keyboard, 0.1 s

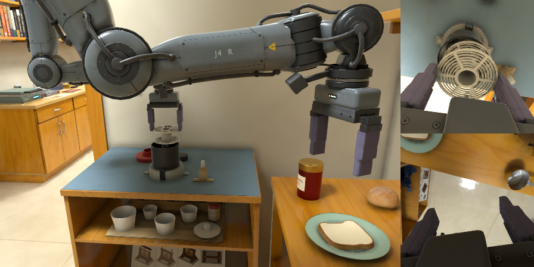R 235 191 490, 0 100 0, 33 0 -95, 94. L -126 271 1017, 0 100 0, 100 0 -9, 89. Base. Camera 1298, -1 28 96, 100 2 0

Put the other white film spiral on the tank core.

L> a1 s1 x11
